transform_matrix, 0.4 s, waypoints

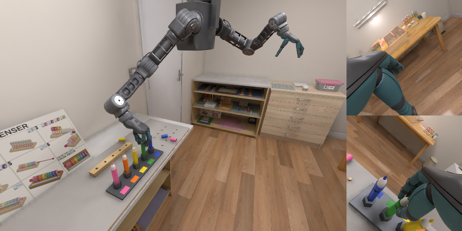R 82 -692 127, 1 1 -100, 95 33 1, 17, tips 15 29 125, 24 61 125, 6 62 125, -10 40 66. L 543 168 477, 0 0 -100, -100 0 0, 96, tips 15 12 123, 21 -106 124, 4 -106 125, -13 -107 122. Base. Camera 571 -1109 570, -53 73 -43, 81 58 -1
right matrix: -0.327 0.945 0.005 0.082 0.945 0.327 0.005 -0.692 0.003 0.007 -1.000 0.127; gripper: 0.017; thumb: 0.015 0.029 0.125; index: 0.024 0.061 0.125; middle: 0.006 0.062 0.125; ring: -0.010 0.040 0.066
left matrix: 0.000 -1.000 0.000 0.543 -1.000 0.000 -0.001 0.168 0.001 0.000 -1.000 0.477; gripper: 0.096; thumb: 0.015 0.012 0.123; index: 0.021 -0.106 0.124; middle: 0.004 -0.106 0.125; ring: -0.013 -0.107 0.122
base: 0.000 0.000 0.000

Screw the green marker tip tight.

right matrix: 0.518 0.855 0.014 0.081 0.855 -0.518 0.005 -0.692 0.012 0.009 -1.000 0.127; gripper: 0.000; thumb: 0.016 0.047 0.119; index: 0.023 0.056 0.123; middle: 0.006 0.053 0.123; ring: -0.010 0.040 0.063
left matrix: 0.001 -1.000 0.000 0.543 -1.000 -0.001 0.000 0.168 0.000 0.000 -1.000 0.478
